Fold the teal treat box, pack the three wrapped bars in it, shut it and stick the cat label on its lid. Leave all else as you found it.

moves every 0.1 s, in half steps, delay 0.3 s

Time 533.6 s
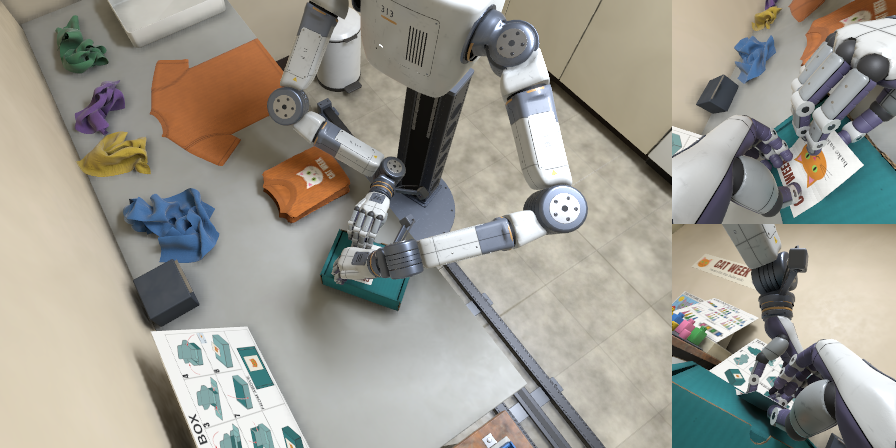C564 R515766367468547418483412456019t515528624i521562626m504561625r488562621l472564609e466739457 L508770353500600500593500463026t515474624i521433625m504433625r487432621l473430609e608714361

R514498528t500504500i500499500 Li500499500
R509498534t500504500e492502508 Lt498499500
R487500544t500505499 Lt496499500m500497501
R461502551 Lt495501500
R449508553502500500500 Lt494503500
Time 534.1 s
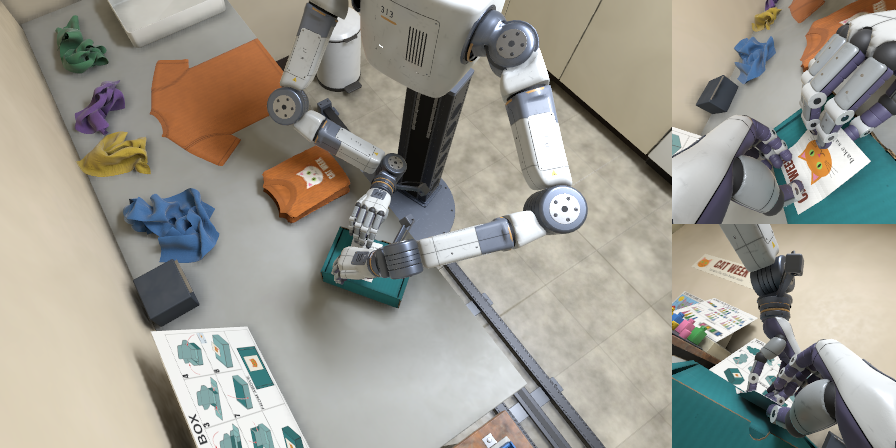C564 R516766372468547418483412456017t516529625i521561626m504561625r488562621l472563609e465740459 L508770353500600500593500463024t519472624i521432625m504433625r487432621l473430609e608714361

R451516543e457492535 Lt493504500i500501500m500499500
R470534518t499500500e484500518 Lt494504500i501501500
R488544498e506508506 Lt494504501m500499501
R498532492t499497501 Lt498499500m500501500
R496520492t500488503 Lt501493499i500503500m500502500
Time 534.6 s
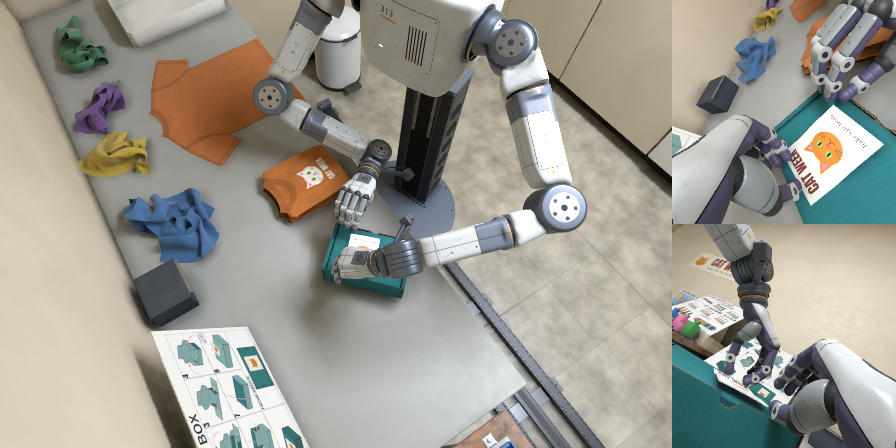C564 R506769383468547418483412456011t515535624i521561626m504561625r488562621l472563609e456739467 L508770353500600500593501464024t517472623i521433625m504432625r487432621l473430609e608714361

Rt500483505 Lt502488497i499506499m500504499
Rt501480505 Lt502490498
R496512492t500477506 Lt500507502i500499501m500499501
R496502492t500474506 Lm500498501
R496492492t500472506 L504512494i501497501
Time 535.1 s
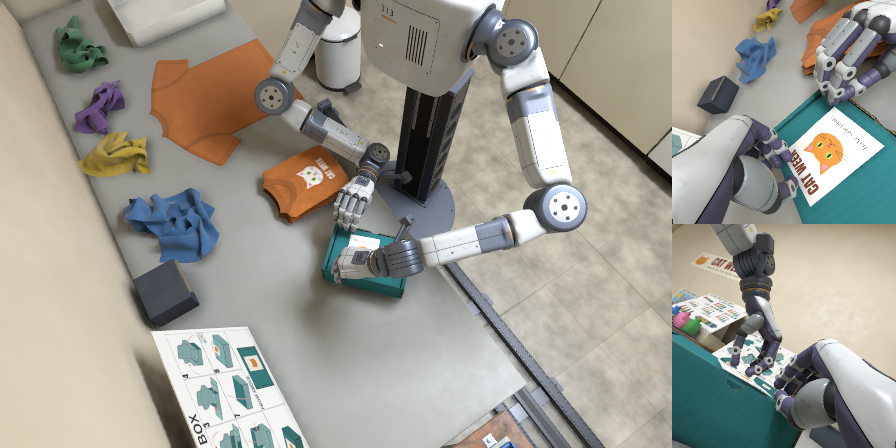C564 R506772383468547418483412456001t515546620i521561626m504561625r488562621l472563609e457740468 L508771353499600500593501464013t516463622i521435625m504435624r487432621l473430609e608714361

R496484492t501473504 L504502496t499508501m500498500
R500484498500498500500t501476503 L504490500498498498500t499509501
R510490516500492500500t500481502 L506488516500492498500t499505500
R520500532500486500500e484492510 L506492530500486500500t500501500
R520516528500486500500t500489501 L506506528500488500500t500498500i500501500
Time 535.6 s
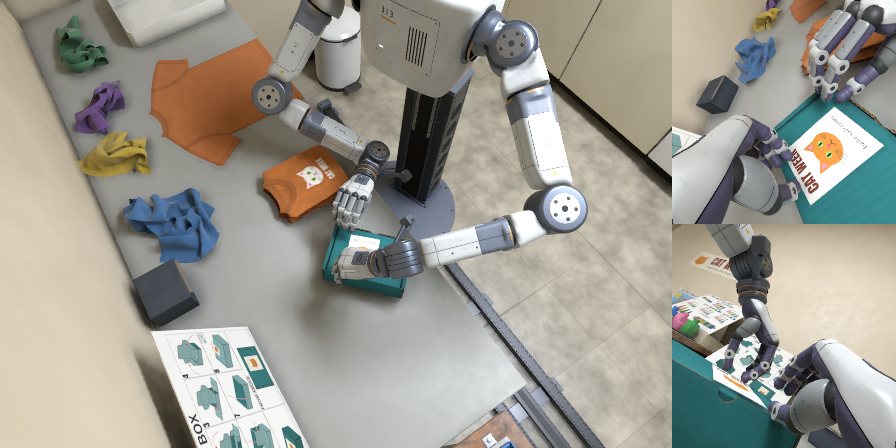C564 R506767382468547418483412456019t515528625i521561626m504561625r488562621l472563609e455739467 L508770353500600500593500464027t515474624i521432626m504432625r487432621l473430609e609713361

R514530514500490500500t500492500 L504514516500492500500
R508538498t501492500 L502518504500496500500
R502538488t502488501 L500516498
R500530490t503482503 L502516498i499500500
R498526490t505477505
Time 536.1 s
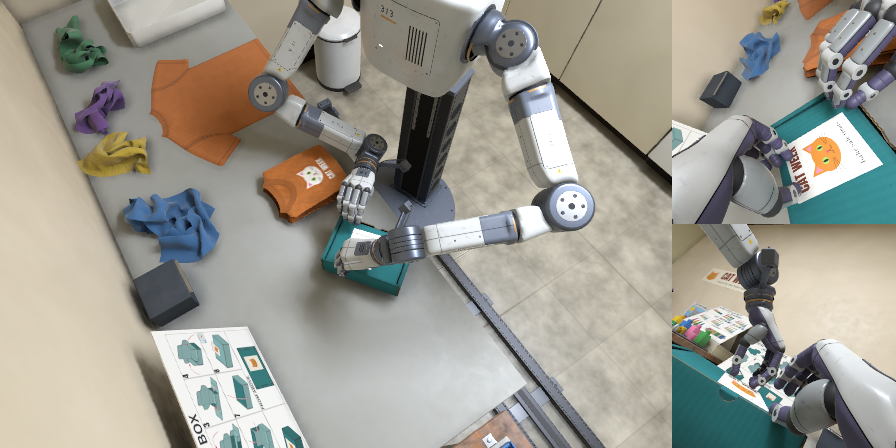C564 R510769387476546415487411456010t513536623i521561626m504561625r488562621l472563609e453738469 L509770358500600500596500473026t515474624i521433626m504432625r487432621l473430609e612713362

Rt506474505 Li500499500
Rt506472506 Lt502499500
Rt507469506 L500514498502504498500
Rt508467505 L502514508502514500500t503499500
Rt509466505 L506512518502522500500e498498498
Rt509464504 L508512528502516498500m501500500
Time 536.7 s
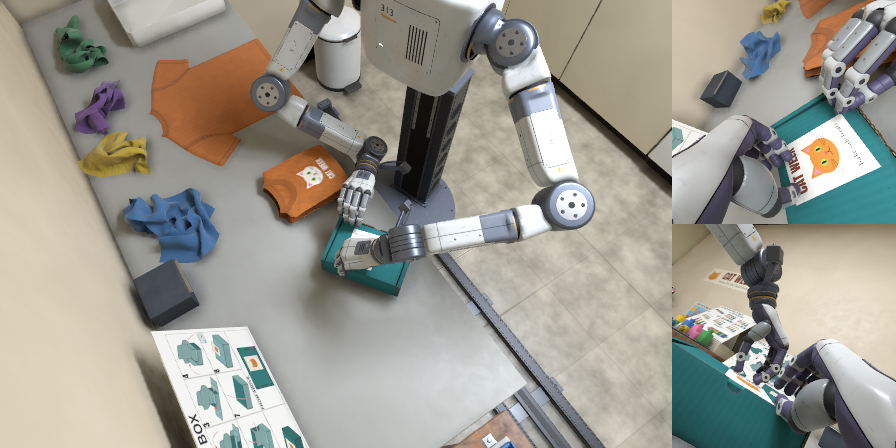C564 R510771387476546415487411456005t512542622i521561626m504561625r488562621l472563609e454739469 L509770359500600499596500472026t514474624i521433625m504432625r487432621l473430609e612714362

Rt510463504 L510512528
Rt510462503 L512512528502502500500t502500501
Rt510460503 L512512524t502500501m500500501
Rt510460503 L512512524
R502526490t511460503 L512514526
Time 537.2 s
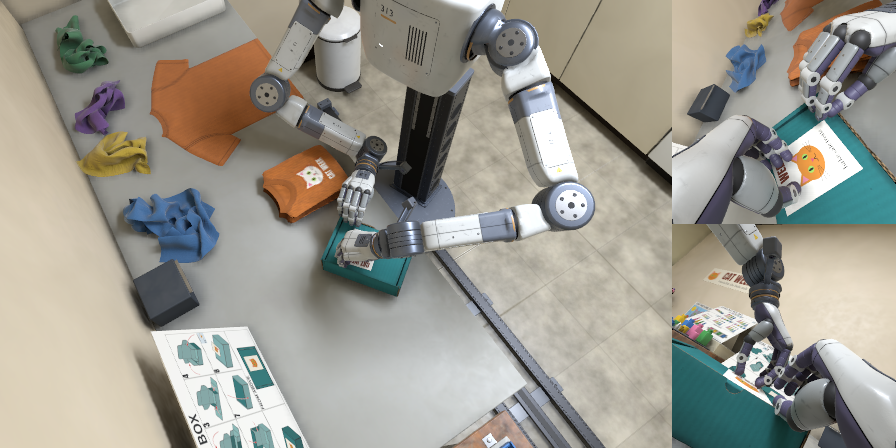C564 R509770387476546415487411456006t514540623i521561626m504561625r488562621l472563609e453739469 L511771365500600499593500462025t515473624i521433625m504433625r487432621l473430609e613713362

Rt511460502 L512514528
R502522490 L512514524t503501500m500499500
R504504494t511461502 L508512514
R504484496e494490492 L504512504t503501500
R506462498e488482490
